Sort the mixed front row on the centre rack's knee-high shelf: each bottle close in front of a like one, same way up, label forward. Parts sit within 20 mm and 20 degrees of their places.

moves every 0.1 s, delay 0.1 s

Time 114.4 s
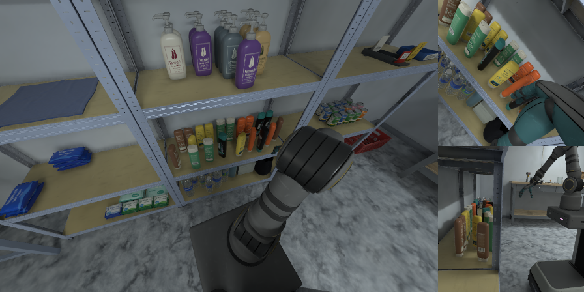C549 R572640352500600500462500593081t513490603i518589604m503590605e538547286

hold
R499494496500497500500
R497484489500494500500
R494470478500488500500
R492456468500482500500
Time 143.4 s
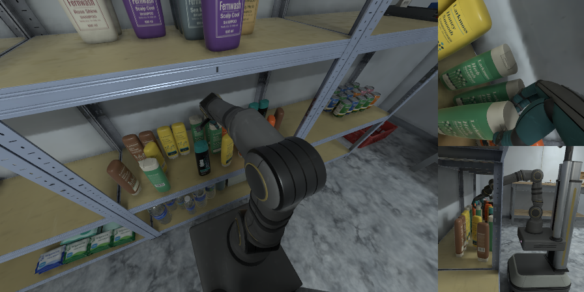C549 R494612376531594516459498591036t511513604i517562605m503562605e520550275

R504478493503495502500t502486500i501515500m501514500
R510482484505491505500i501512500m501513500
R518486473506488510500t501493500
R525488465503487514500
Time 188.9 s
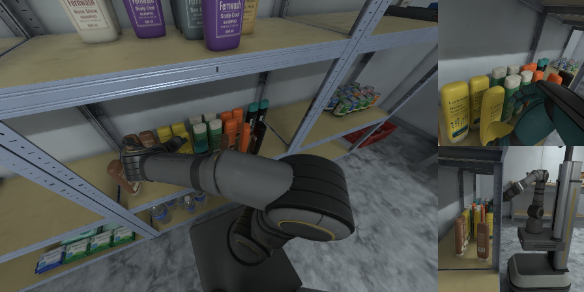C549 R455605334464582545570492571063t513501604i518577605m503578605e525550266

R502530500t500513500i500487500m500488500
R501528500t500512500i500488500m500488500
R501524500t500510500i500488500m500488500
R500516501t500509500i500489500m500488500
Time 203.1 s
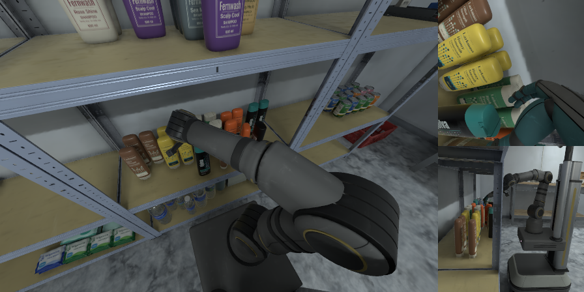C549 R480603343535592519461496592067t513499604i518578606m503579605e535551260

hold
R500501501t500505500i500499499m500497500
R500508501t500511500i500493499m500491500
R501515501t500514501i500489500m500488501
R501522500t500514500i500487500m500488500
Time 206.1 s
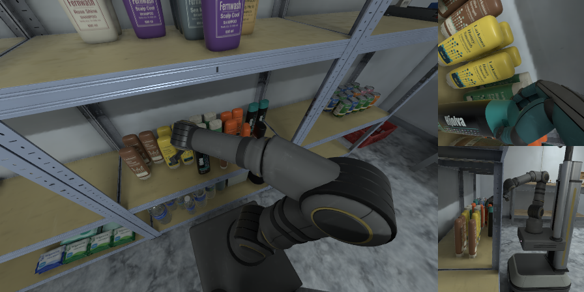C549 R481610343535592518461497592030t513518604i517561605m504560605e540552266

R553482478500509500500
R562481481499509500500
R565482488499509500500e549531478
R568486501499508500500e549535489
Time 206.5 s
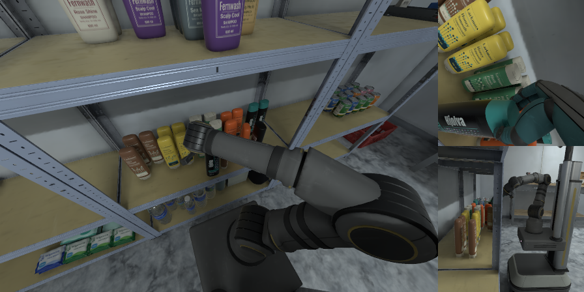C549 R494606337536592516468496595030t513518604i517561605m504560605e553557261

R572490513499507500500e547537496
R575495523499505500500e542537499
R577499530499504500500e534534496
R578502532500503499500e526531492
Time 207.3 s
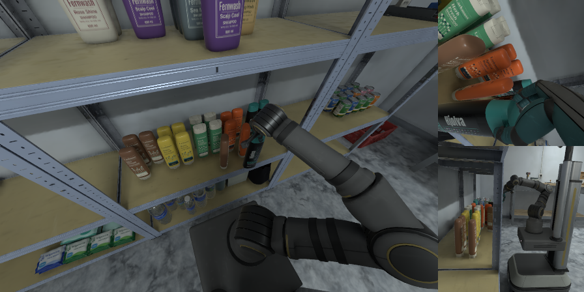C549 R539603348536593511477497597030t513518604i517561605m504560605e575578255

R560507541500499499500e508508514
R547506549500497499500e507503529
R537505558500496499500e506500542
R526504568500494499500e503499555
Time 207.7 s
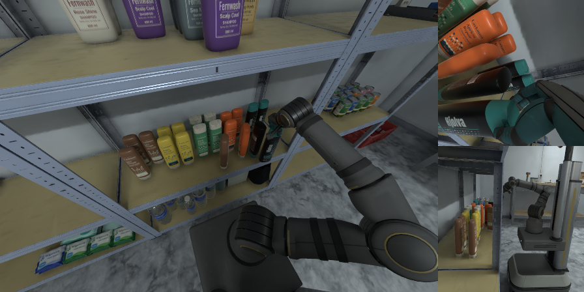C549 R559606359536593511476498597030t513518604i517561605m504560605e578581258

R516503576501492499500e499500566
R508503580501491499500e495504571
R502503580501490499500
R499504572501490499500
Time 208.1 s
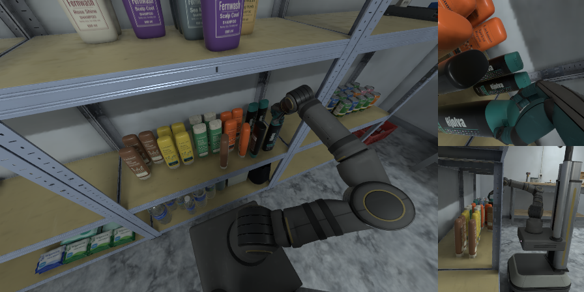C549 R566608380535593513469499595030t513518604i517561605m504560605e579582277

R498504560501491499500
R498506541
R499507523
R499507510
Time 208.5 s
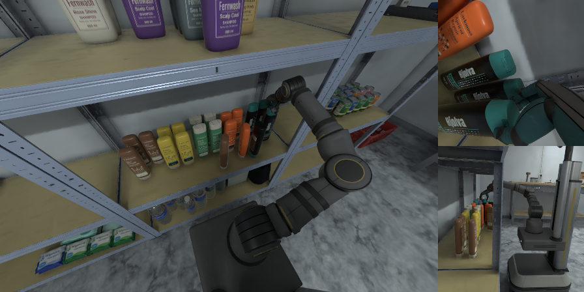C549 R568607403533593516460499591030t513518604i517561605m504560605e579582298

R500505503501499500500
R499503501
hold
hold
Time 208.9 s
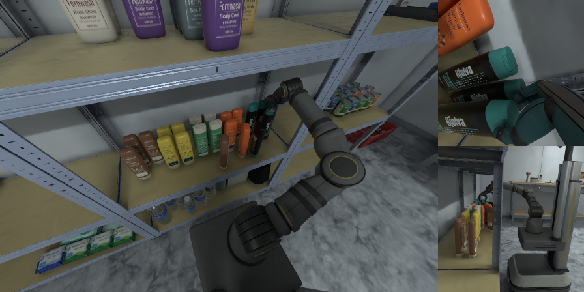C549 R568609405534593517458498591030t513518604i517561605m504560605e579583300

hold
R500500500t501527491i500482495m500490497
R501501499t500512498i500492499m500496499
Rt500499500i500501500m500501500
R501499498
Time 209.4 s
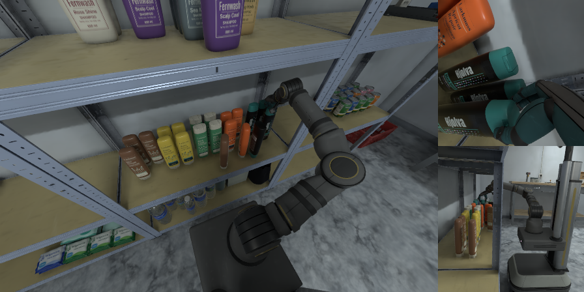C549 R566613402534593517459498591031t513518604i518561605m504561605e575586296

R501494499t500499500i500502500m500502500
R501487499t500499500i500502500m500502500
R500480500t500496500i500504500m500505500
R499476500500501500500t500490500i500510500m500509500
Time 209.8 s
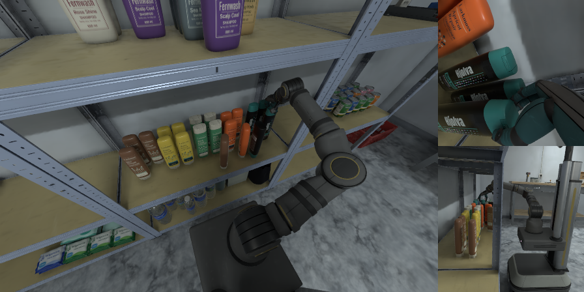C549 R566611402533593517459498591035t513516605i518564605m504563606e575586296

R496479494502504503500t500486500i500514500m500514500
R492485485505508506500t500487500i500514500m500512500e505494482
R489491472507514511500i500507500
R486495460507519514500
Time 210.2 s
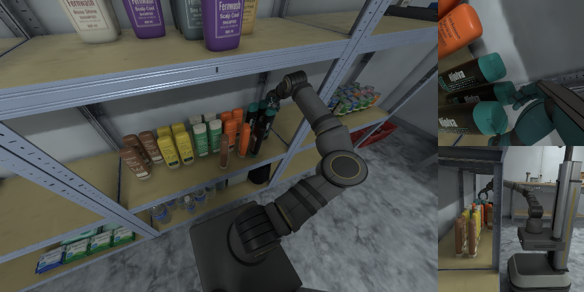C549 R568602404532593518461496592060t513504605i518577605m503575606e578580298

R484495451506524518500i500499500
R483493445504527520500e503484444
R483489443502530521500e498484446
R482486443501531522500
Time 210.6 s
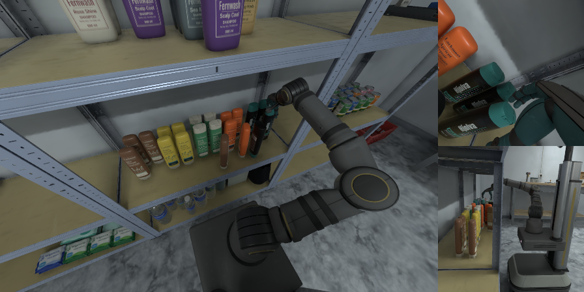C549 R560603387521596519485484598067t513499605i518579605m503578606e577579279

R480485445503533521500
R479486447505535519500e483483452
R476489452508538515500e482485460
R474493458511541512500e485488475
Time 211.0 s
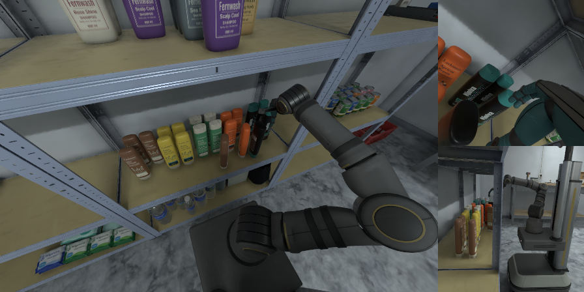C549 R554599370505598519523481595067t513499605i518579605m503578606e574574264

R473498469512544508500e480480491
R475502480512546506500e470470505
R481508496509545508500e461462519
R487512511507542512500e457462529
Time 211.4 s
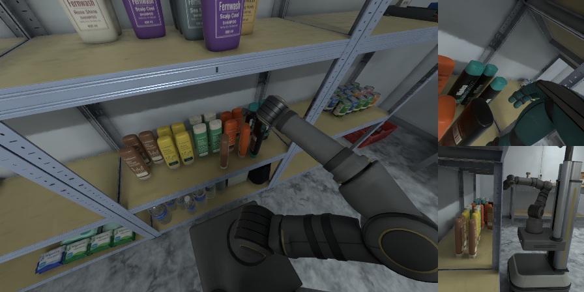C549 R546597359505596528564475573067t513499605i518579605m504578606e568569258

R496514524505534520500
R504514531505527525500
R509510530506518527500
R511505524507511524500
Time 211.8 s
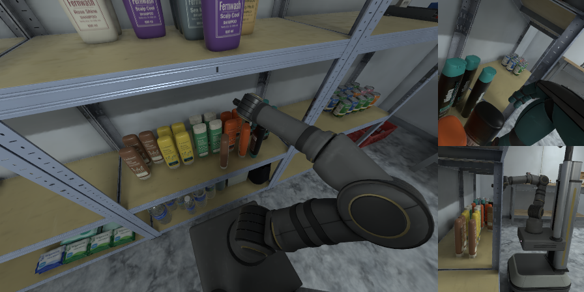C549 R543601364501594533590485541067t513499605i518579605m504578606e557559266

R508502515506505517500
R505500508
hold
hold
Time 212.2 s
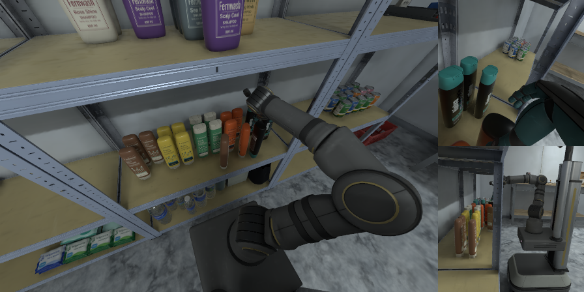C549 R545603370484591539595503532067t513499605i518579605m504578606e558559269

hold
R500507501500498500500t500502500i500498500m500498500
R500515501500497499500t500507500i500492500m500492500e504503501
R500523501t500511500i500488500m500488500e504503501
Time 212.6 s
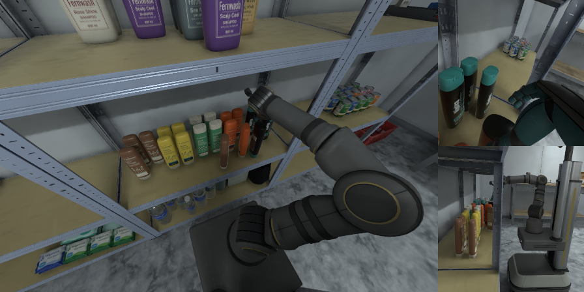C549 R546603371483590540595503532066t513500605i518578605m504578606e558560268

R499526501499498500500t500511500i500489500m500488500
R499524500t500510500i500489500m500488500
R499520500t500510500i500488500m500487500
R500513500t500510500i500488500m500487500
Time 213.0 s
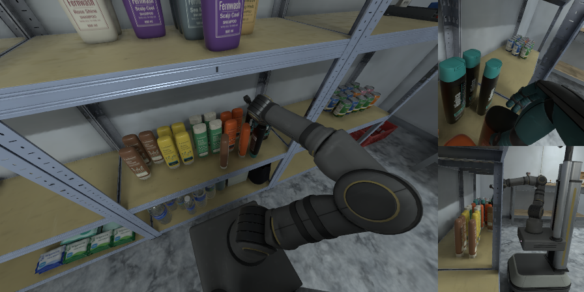C549 R546610371483590539594503534042t513511605i518566606m504565606e559560269

Rt500500499i500496500m500499500
Rt500512498i500495498m500497498
Rt501525493i499489495m500494496
Rt502533490i499482494m500490496
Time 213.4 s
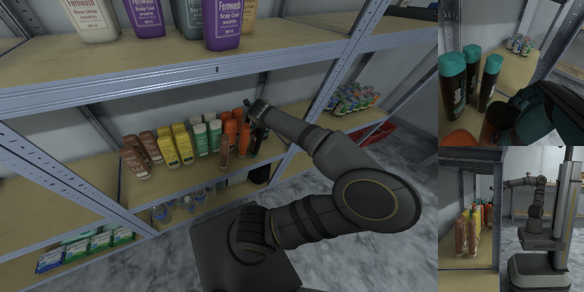C549 R546613371482590539594504534035t514512605i518559606m504560606e559560269

Ri499482494
Rt501532490i500479494m500487496
R500500500
R500495500
R499490501
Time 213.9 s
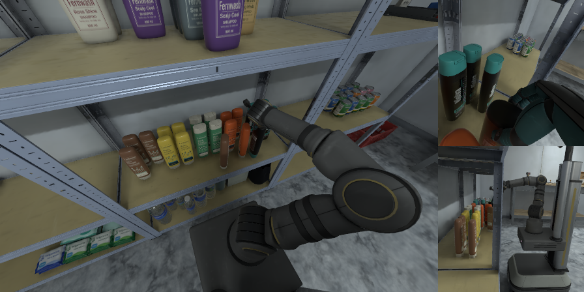C549 R546613371482590539594503534032t514515604i519559605m503560605e559560269

R499489501
hold
hold
R500497500
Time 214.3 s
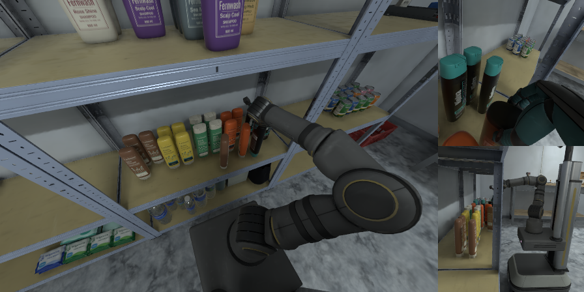C549 R545611371482591539594504535032t512515604i519558605m503560606e559560269

hold
hold
R505497508500505500500t505532489e496497509
R511495516500507500500
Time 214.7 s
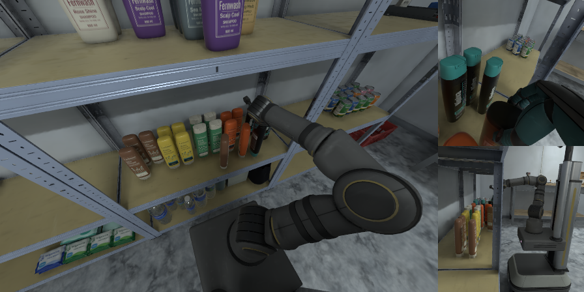C549 R545610371482591539594504534032t512515604i519558605m503560606e558560269

R520495518500503500500
R528496515500494501500
R530499507500485501500
R528502500500481501500
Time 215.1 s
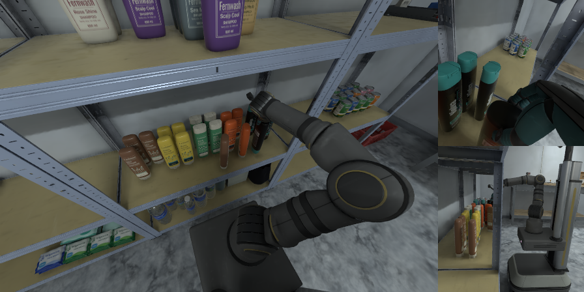C549 R553606378483591539594504532032t513515604i519559605m503560606e562556275

R519506496500485500500
R511508497500491500500e515513491
R505509498
R502507500
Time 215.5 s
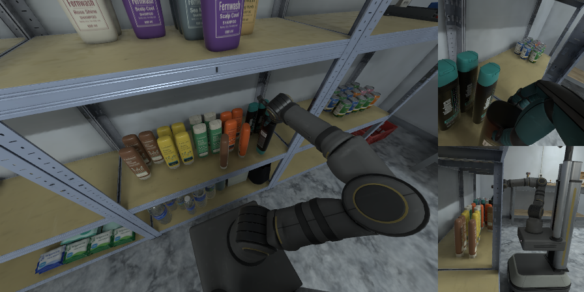C549 R557611375476591535588505547032t513515604i519559605m503560606e565565268

R500505500
hold
hold
hold
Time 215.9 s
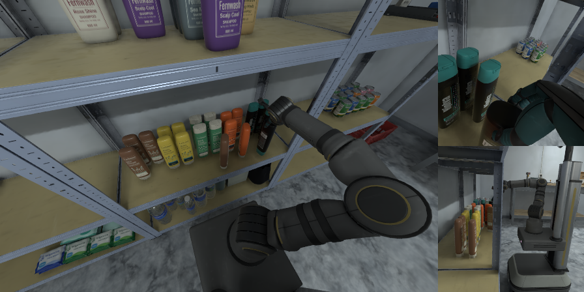C549 R557613375476590535588505548032t513515604i519559605m503560606e566565267

Rt502525493i498484495m501490496
R499500500t501509499i499495499m500496499
R498500500t500499500i500501500m500501500
R498499499t500499500i501501500
R498493499t500499500i501502500m500502500
R499486500t500499500i500502500m500503500
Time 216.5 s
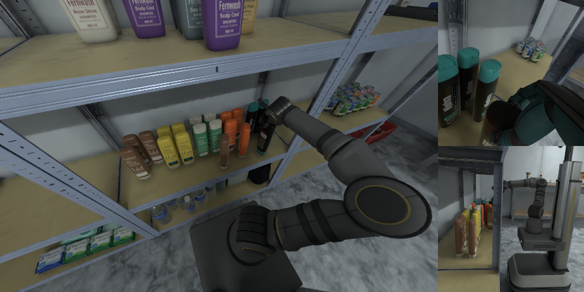C549 R557613374476590535588505548037t513512605i519561606m503562606e566565268

R500479500t500496500i500506500m500506500
R499475500500501500500t500492500i499511500m500510500
R491475494503507499500t500488500i499515500m500514500e492493495
R480478487506514498500i499513500e483487491
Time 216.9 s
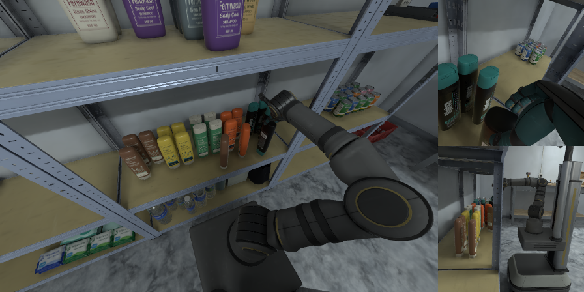C549 R557607374476590535588505547049t513507605i519568606m503569606e565565267

R464483477510524496500e471480490
R452489472512530494500t500498500e460474495
R446496479511533493500e448470509
R446502491509531494500
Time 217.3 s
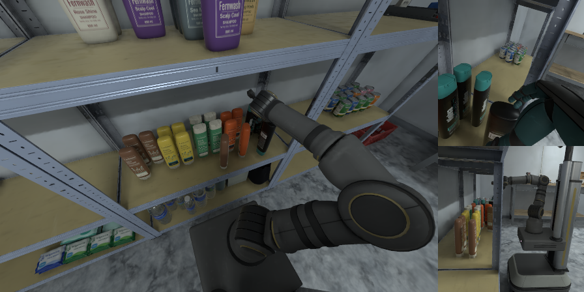C549 R547601368490587548597497525066t513500605i518579606m503578606e558560264

R452508506504526497500
R460511516501520500500
R473509516
hold
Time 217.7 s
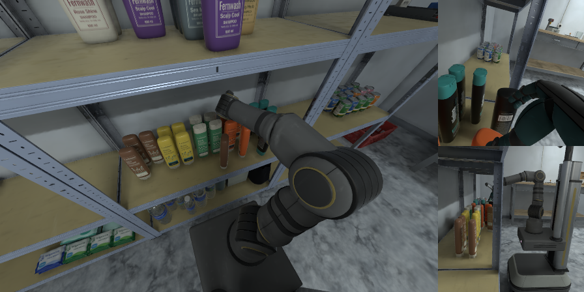C549 R533603370507585553600493497066t513500605i518579606m503578606e538551272

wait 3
R500500501500500500500
hold
hold
R500509500500497500500t500502500i500499500m500498500
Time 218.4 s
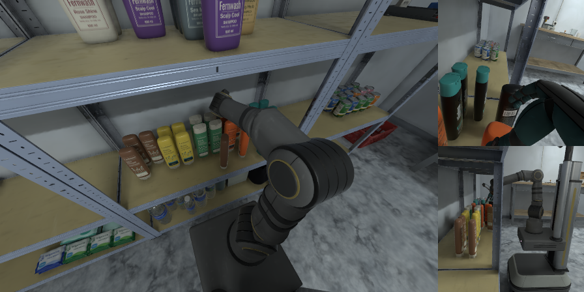C549 R531604371508585553600494494066t513500605i518579606m503578606e529550275

R501518500500494500500t500507500i500493500m500492500
R501527500500493500500t500511500i500490500m500489500
R501531500t500511500i500490500m500488500
R500529500t500510500i500490500m500488500
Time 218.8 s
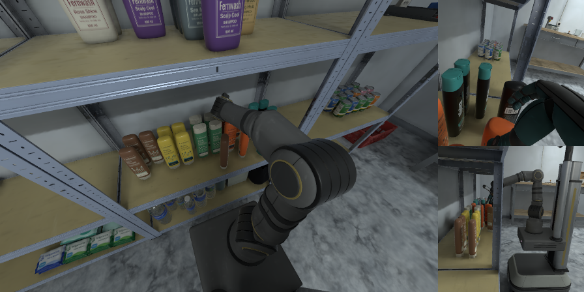C549 R531608371506585553600494499055t513505605i518573606m503572606e530550275

R500524500t500510500i500489500m500487500
R500515500t500510500i500488500m500487500
R501508500t500510499i500488499m500493499
Rt499497500i500493500m500499499
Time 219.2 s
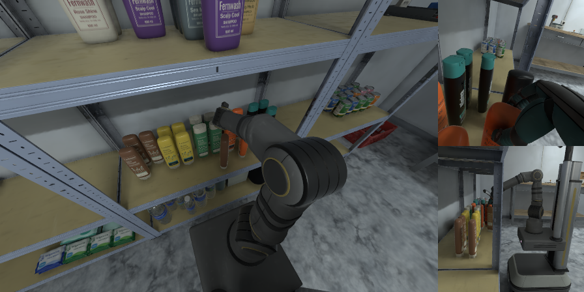C549 R531616371505585553600494501032t513515605i518561606m503559606e527550276

Rt499507499i499495499m500495498
R500502500500500500500t500520495i499488496m500491497
R500500500t502533489i499482493m500488496
R500495500t502535487i499480492m500487495
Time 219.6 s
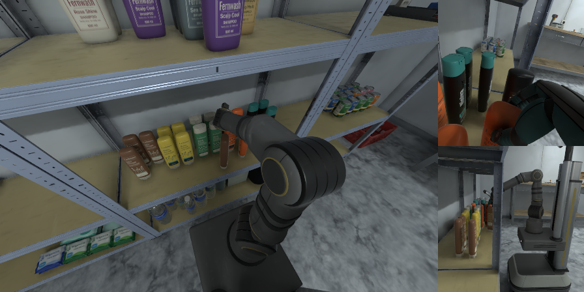C549 R531617371505584553600494501030t514514605i518557606m503557606e527550276

R500490501m501486495
R500489501i499479492
Rt503533488
R500494500
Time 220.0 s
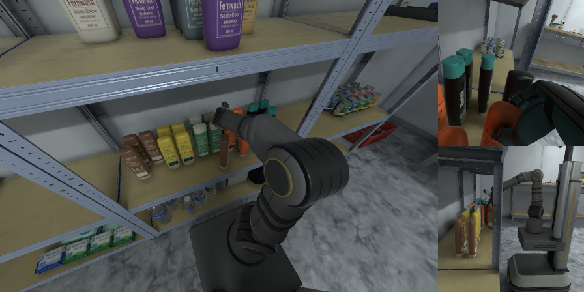C549 R533611374504584553600494502028t513516605i517557605m504557606e532546278

hold
hold
hold
R504497511500494500500
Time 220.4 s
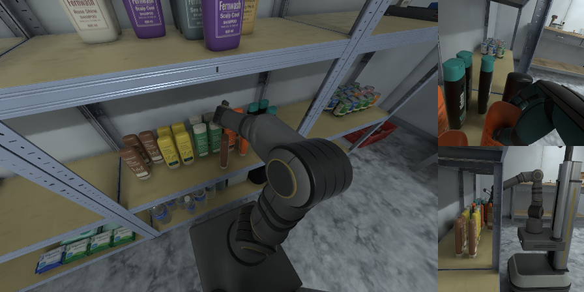C549 R531614371505584553600494501029t513516605i517557605m504557606e529550275

R508496522500488500500
R515496537499479500500
R519497546499473500500
R521498546499467500500
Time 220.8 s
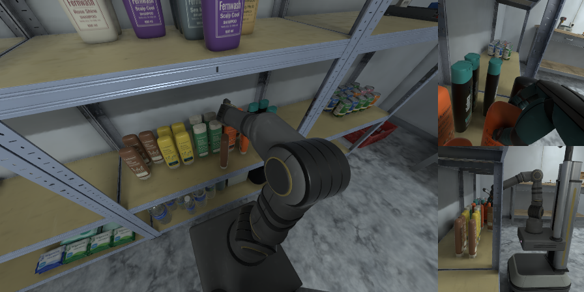C549 R532613376499585553599494510029t513516605i517557605m504557606e528550276

R521498541500465501500
R519497530501467500500
R515495522502471500500
R512494514502476499500
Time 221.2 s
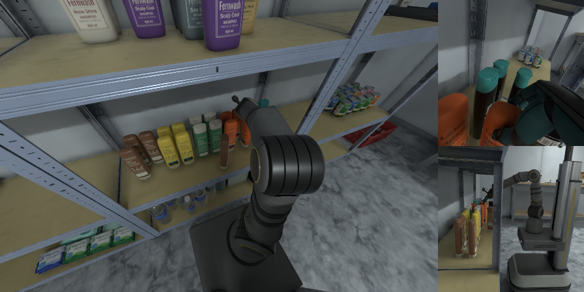C549 R540610391480586547589496545028t513516605i517557605m504557606e525547281

R509494509502480500500
R506495505502483500500
R503495503501484500500
R501495501501483500500
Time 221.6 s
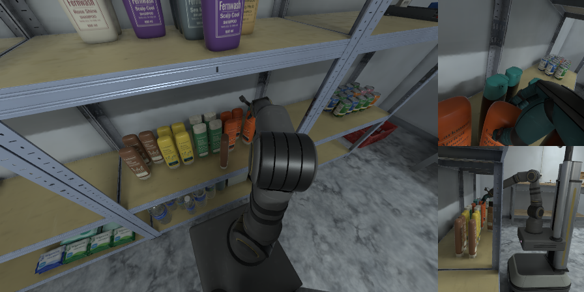C549 R543609395470585542576496564028t513516605i517557605m504557606e525547283

R500494499500482500500
R498494498500480500500
R497494498500478500500
R495496498500472500500
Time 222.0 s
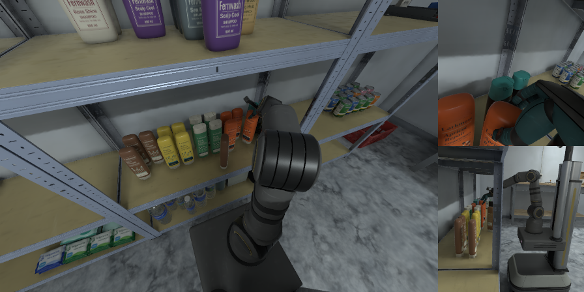C549 R543608394463585536564495577028t513516605i517557605m504557606e527547283

R493496498501465500500
R492497498501457500500
R490498498502451500500
R486501498502448500500
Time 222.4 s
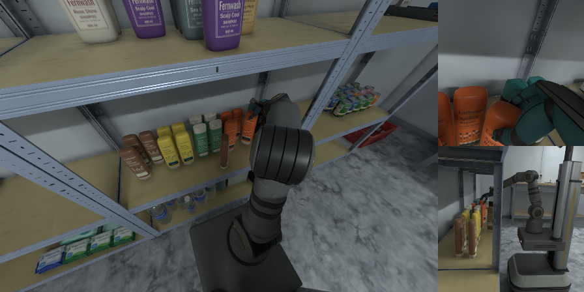C549 R541608393453586521535496593028t513516605i517557605m504557606e527548288

R483505497501449500500
R480507498500456501500
R480509499500465501500
R485509499500477501500
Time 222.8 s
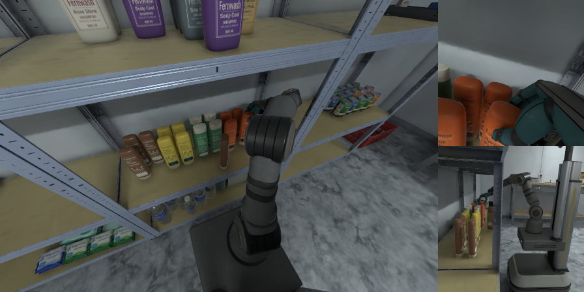C549 R536609392449586496484495599028t513516605i517557605m504557606e527554303

R491510500
R496509500
R499507500
R500505500t504534487
